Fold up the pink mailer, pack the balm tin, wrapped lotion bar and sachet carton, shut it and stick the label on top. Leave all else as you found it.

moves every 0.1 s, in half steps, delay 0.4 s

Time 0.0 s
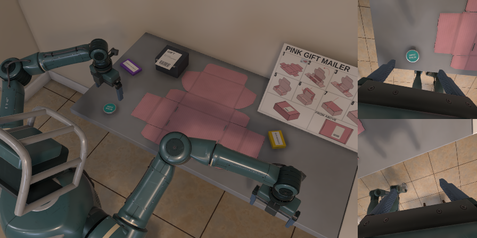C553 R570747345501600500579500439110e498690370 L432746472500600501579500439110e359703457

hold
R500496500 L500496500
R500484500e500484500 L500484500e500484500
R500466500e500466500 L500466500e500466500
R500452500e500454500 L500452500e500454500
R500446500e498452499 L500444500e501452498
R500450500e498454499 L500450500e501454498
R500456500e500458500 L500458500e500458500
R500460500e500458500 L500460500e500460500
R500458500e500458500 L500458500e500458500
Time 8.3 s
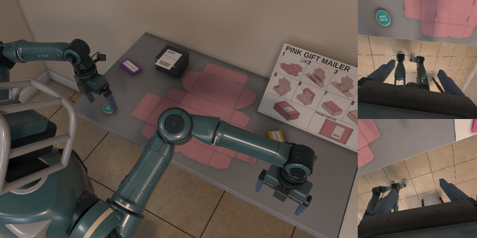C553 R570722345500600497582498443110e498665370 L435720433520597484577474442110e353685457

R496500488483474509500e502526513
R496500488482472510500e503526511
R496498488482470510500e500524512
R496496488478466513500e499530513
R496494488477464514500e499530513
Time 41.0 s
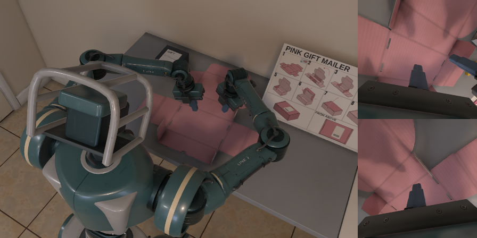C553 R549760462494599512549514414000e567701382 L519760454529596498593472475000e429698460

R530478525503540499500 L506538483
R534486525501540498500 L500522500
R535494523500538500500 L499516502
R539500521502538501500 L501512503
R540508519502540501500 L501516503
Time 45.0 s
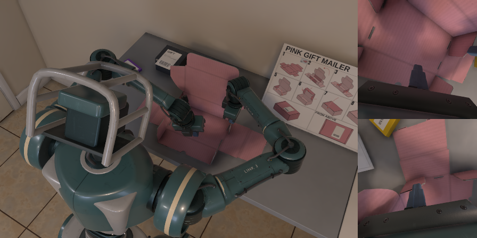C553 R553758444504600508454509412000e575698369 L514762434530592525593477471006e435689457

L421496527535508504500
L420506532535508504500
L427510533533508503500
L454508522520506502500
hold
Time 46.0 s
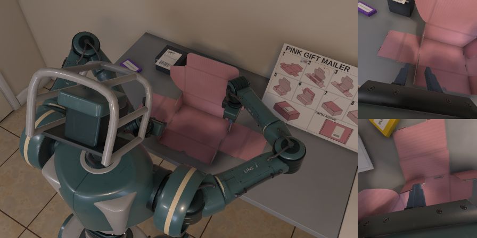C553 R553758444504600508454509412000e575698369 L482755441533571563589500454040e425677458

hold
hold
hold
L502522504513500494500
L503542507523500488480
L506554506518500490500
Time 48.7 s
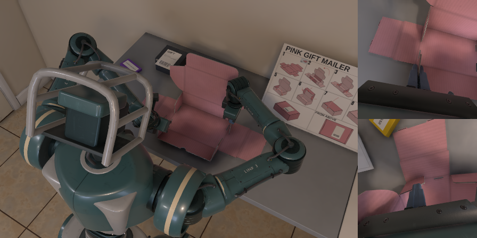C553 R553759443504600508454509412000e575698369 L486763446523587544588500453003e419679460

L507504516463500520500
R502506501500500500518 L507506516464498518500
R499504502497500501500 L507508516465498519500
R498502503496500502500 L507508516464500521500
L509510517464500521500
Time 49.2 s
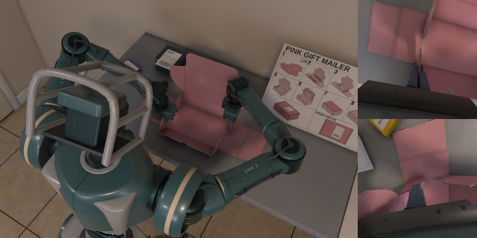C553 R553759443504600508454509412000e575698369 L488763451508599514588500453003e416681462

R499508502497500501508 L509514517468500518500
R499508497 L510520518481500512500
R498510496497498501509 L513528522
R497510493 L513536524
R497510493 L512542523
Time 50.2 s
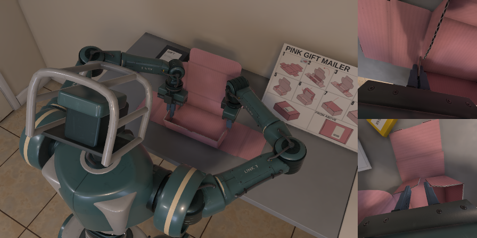C553 R552758442503600507454507411034e575697369 L492769460489597478589500454003e427696461

hold
R501506503497500501510
R500504504492502505500
R499500506487504506517
R496504502490502505500
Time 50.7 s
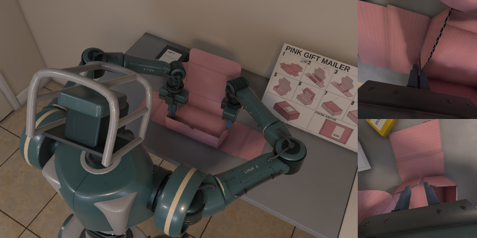C553 R552758442503600506454507411034e575698369 L493771461489597479589500454003e428696461

R495508497493500503515
R495510492
R496510491496500502516
R495510490
R495512490
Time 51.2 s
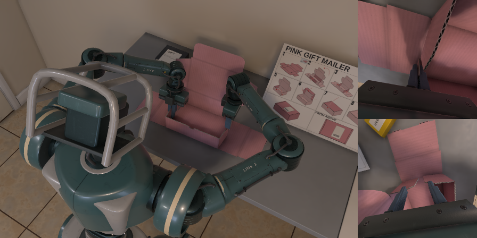C553 R551756442501600502452502412063e574697371 L493771461489597479589500454003e428696461

R495516492
R498518496497498501491
R499522497
R500524500495498501483
R500522500
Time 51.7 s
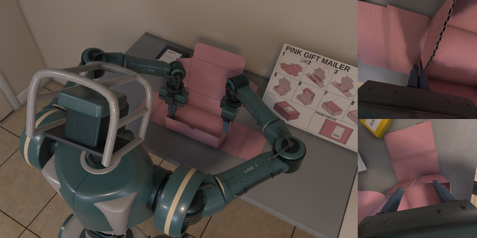C553 R550756440500600502452502412078e575697369 L493771461489597479589500454003e428696461

R502520501496500502492 L496516495500502500528
R502524501
R502522501 L500510500504500498500
L505502510516500493500
L509502520526500488500
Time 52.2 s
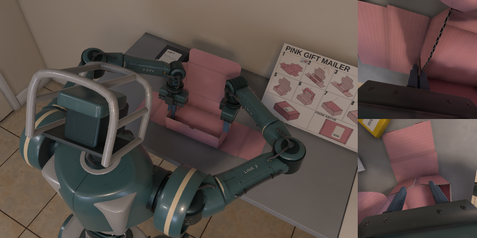C553 R550758439500600501453501412051e575698369 L492772460489597478589500454007e428697461

L512500523531500484500
L513500522532500482500
L511502521534500483500
L511502521533500485500
L512502523531500484500
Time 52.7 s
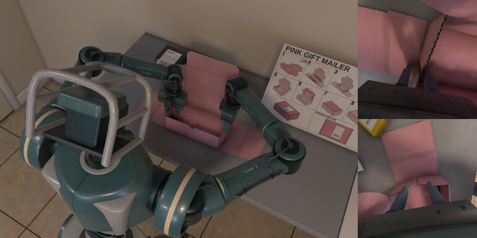C553 R550758439500600501453501412050e575698369 L493773463497600494589500454031e425694462

L512502523531502484500
L510502522531502484500
L512502519530500485500e505482496
L509502512519500488500e504490498
Le501492498
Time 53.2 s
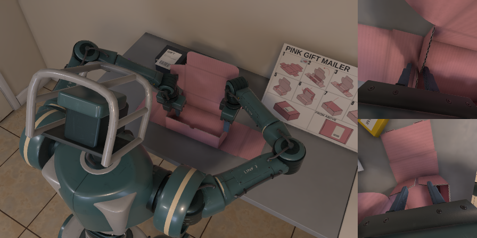C553 R550758439500600501453501412050e575698369 L496773468512597523588500453031e422688462

hold
L501502503499500502470
hold
hold
hold
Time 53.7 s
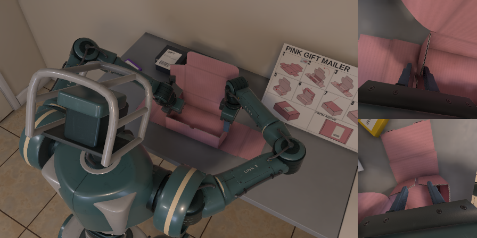C553 R550758439500600501453501412050e575698369 L497773471520591536588499453031e422685461

hold
hold
hold
hold
hold
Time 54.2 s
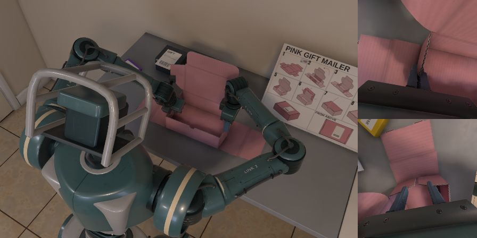C553 R550758439500600501453501412050e575698369 L498773471519591536588500453003e422685461

hold
R502518501496498500460 L499504502
R502500497496484500460 L499510502
R501482491494468499460 L499516502
R509468482496460500461 L499522502
R522466478496460500500 L499528502
R537482473496460500500 L499530502
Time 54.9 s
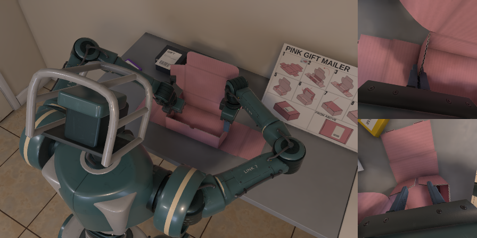C553 R550758439500600500456501410039e575698369 L498773471519591536588500453003e423685461

R544496473496460500500
R546502474496460500500
R548506475496462500500
R549508476497462498500e508494475
R549508476497460498500
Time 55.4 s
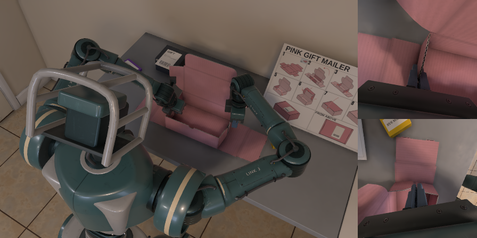C553 R556752433502600497490497400000e577696364 L498774471519591536588500453003e423686461

R547508477497460498500
R548510475494460499500
R547510477494460499500
R547510477496460500500
R546516478496462500500
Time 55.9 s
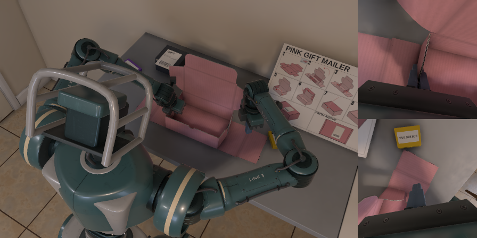C553 R569754425505600495529494404000e580695356 L498774471519591536588500453003e423686461

R543522479496462500500
R535532484497460498500
R531538488497460498500
R521546492496460500500
R515550498496460500500
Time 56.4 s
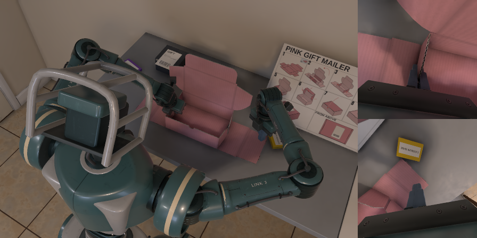C553 R580757420507599493557490419000e581697350 L498774471519591536588500453003e423686461

R512552500497460498500
R510550503497464498500
R505542503498478499500
R502532501
R500524500500498500500
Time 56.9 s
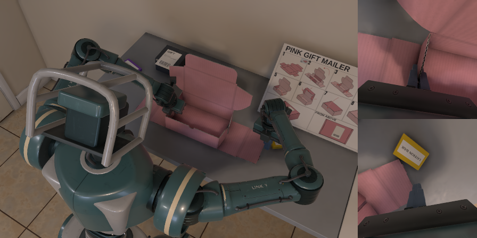C553 R585768417511599493582487445000e582701348 L498774471519591536588500453003e423686461

R502518501
R501510503
hold
hold
R490504505
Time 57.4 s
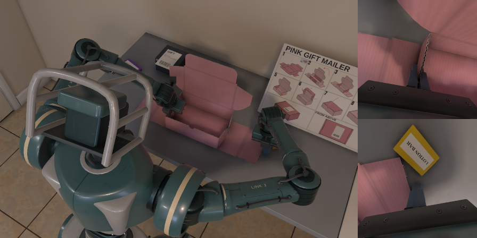C553 R586776417513599494588486454000e582703349 L498774471519591536588500453003e423686461

R479502508
R478500510501502503500
R487494506501502505500
R494488506506500513500
R494482506510498518500
R491476507514500527500
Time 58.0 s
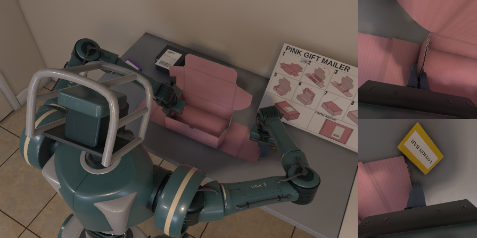C553 R583776418513599494587486453000e581704350 L498774471519591536588500453003e423686461

R488472509515500533500
R480468514519500535500
R473466519521500536500e503494476
R460468525521500538500
R448474532521500538500
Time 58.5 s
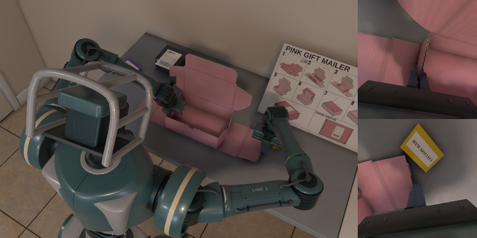C553 R582771418495600502588505452000e582703344 L498774471519591536588500453003e423686461

R440488534520498540500
R445504533520500537500
R469514521514506532500
R485526510505510526500
R492532505500514523500
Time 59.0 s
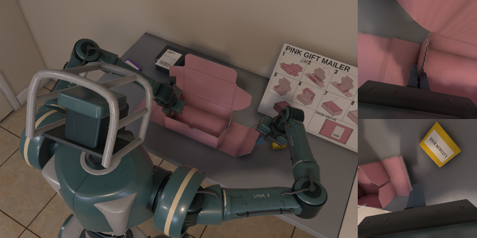C553 R573764423465592519581540457000e583704340 L498774471519591536588500453003e423686461

R495534504499514521500
R499536502
R499534502499504502500
R495512504498500496500
R491486507498500496515
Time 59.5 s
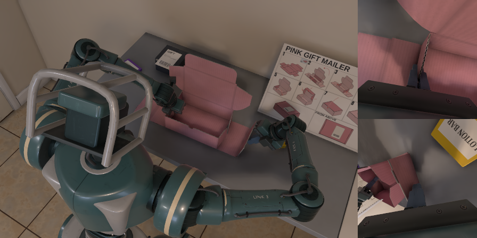C553 R569769426447580528565559453000e582709339 L498774471519591536588500453003e423686461

R489466507
R486462508500500500530
R479460511502500504500
R475464515503500507530
R469470521 L498520499
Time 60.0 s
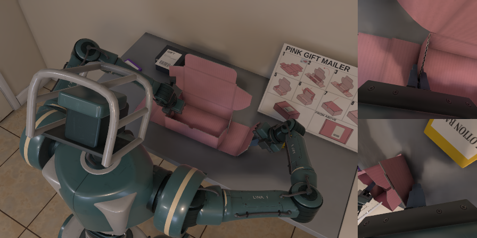C553 R568770426448581528565558451006e582709339 L498774471519591536588500453003e423686461

R466478529501500503523e500488516
R464486532
R462492536500500500508
R460494536
R457494540
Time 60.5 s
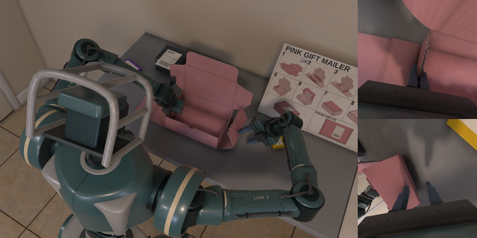C553 R561761429445579529563561452052e582707340 L498774471519591537588500453003e423686461

R461494542497502493500
R465494542496500491495
R466494533500490484500
R463498522503480476493
R476504509495482469500
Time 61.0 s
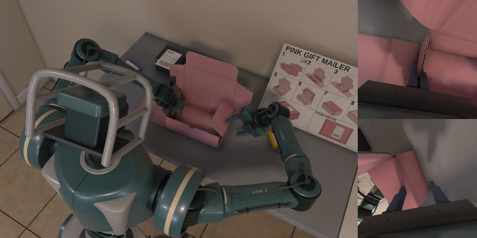C553 R551758438446579529563561452060e582706348 L498774471519591537588500453003e423686461

R492510502486492466495
R502514501481498465500
R505520499479500464500e485470545 Le502510501
R504526500479500464500
R502530501481500465500
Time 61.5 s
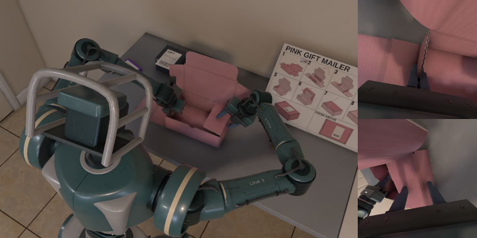C553 R544757442461590521579544458046e580702358 L498774471519591537589500454003e423686461

R500534504489502463500
R501536505498502461500
R505540508508502463500
R507540509519500469495
R509536508527500474500
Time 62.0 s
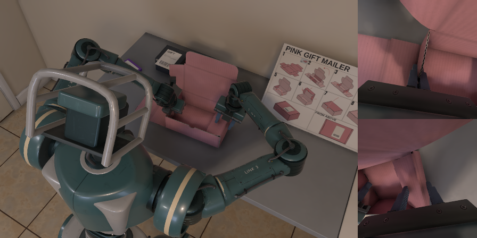C553 R544763442491599508588512453046e575697369 L498774471519591537589500454003e423686461

R512528507531500479484
R516514505535500481500
R517504503535498481490
R518506501530502481490
R522510502526506480490
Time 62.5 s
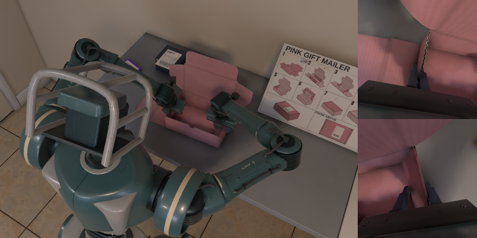C553 R546771444517595525588496452036e575698370 L498774471519591537589500454003e423686461

R516510500515506486490
R512516496506504494490
R509518496502502497490
R509518496500502496491
R510518495500502496491
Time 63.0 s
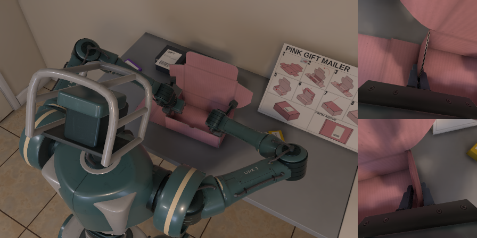C553 R549771445529584547587497451020e577700365 L498774471519591537588500453003e423686461

R510518495500502496492
R509518496501502494493
R509518496500502493493
R509518496500504493493
hold
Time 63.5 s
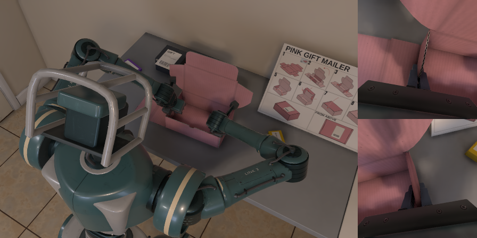C553 R549771445528584547587498451014e578700364 L498774471519591537588500453003e423686461

R507516497500504496500
R507516497
hold
hold
hold
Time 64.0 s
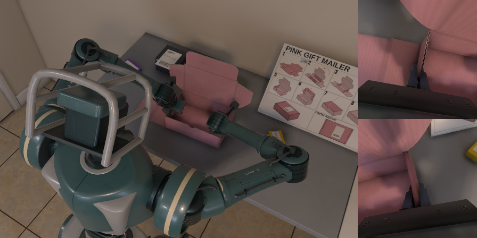C553 R549771444528584547587498452012e578700363 L498774471519591537588500453003e423686461

R507516497
hold
hold
hold
hold
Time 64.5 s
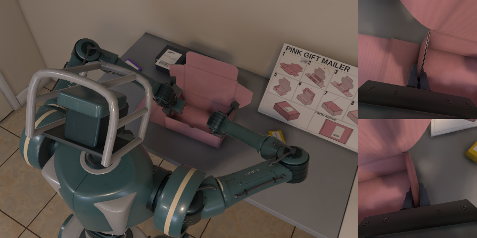C553 R549771444528584547588498452011e578700363 L498774471519591537588500453003e423686461

hold
R508510502499502495500
R508504507499500495500
hold
R508502507500502496500
